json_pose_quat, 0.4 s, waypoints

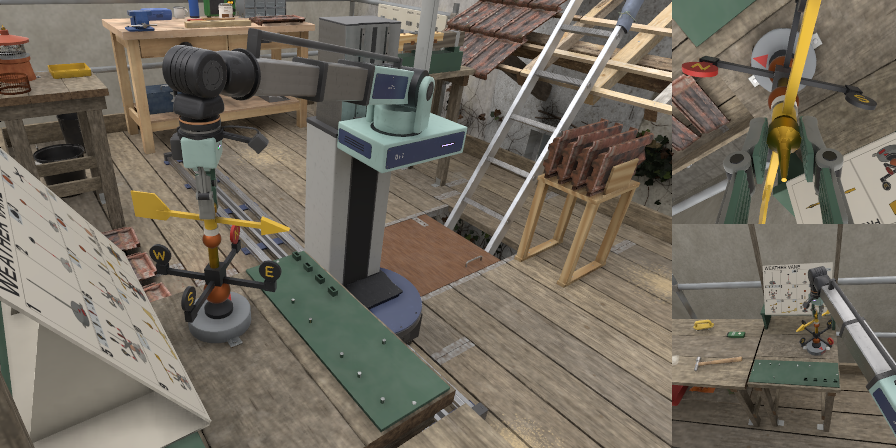R 384 -737 1026, 0 0 -100, 86 -51 0, 24. Base. Camera 1090 -981 1424, -69 51 -51, 57 82 5
{"arm": {"position": [0.384, -0.737, 1.026], "rotation": [0.000, 0.870, 0.494, 0.002], "gripper": 0.024}, "base": [0.000, 0.000, 0.000]}

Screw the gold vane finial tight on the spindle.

{"arm": {"position": [0.384, -0.735, 1.027], "rotation": [0.001, 0.998, -0.062, 0.001], "gripper": 0.013}}
